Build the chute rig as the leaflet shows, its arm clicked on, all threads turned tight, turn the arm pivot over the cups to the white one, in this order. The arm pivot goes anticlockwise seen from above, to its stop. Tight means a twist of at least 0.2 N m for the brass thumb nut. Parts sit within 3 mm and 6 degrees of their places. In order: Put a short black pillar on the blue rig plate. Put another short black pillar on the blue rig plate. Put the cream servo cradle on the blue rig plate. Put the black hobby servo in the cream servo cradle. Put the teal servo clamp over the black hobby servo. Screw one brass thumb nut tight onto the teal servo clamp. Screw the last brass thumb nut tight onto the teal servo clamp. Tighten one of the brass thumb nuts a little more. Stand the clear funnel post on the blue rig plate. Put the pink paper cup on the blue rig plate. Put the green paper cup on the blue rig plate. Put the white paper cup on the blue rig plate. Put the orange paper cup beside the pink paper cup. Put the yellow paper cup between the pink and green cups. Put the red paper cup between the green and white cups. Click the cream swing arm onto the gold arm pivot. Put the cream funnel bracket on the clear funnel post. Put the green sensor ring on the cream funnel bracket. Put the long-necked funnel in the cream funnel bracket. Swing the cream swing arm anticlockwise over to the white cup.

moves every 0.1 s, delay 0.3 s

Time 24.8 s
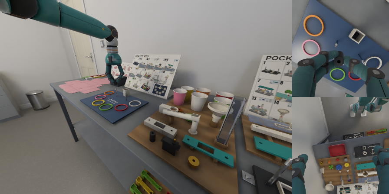C524 R590474200500600500430500571126t500425646i512574647m488574647e591441128 L457535397500600500599500485008t500513645i512488646m488488646e418467333 E546524

L500503501501500501500
L500500500
hold
hold
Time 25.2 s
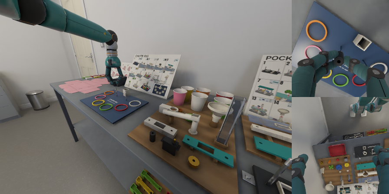C524 R590474200500600500430500571126t500425646i512574647m488574647e591441128 L456539399499600501599502485008t500513645i512488646m488488646e420469334 E546524

L502501500499500500500
L503503499498500499500
L502504499
L500505500
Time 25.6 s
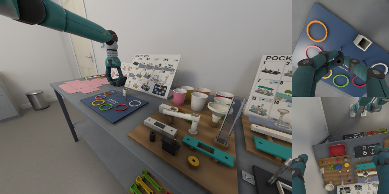C524 R590474200500600500430500571126t500425646i512574647m488574647e591441129 L456539399498600500599502485008t500513645i512488646m488488646e421469334 E546524

L500506500
L500506500
L500505500
L500505500
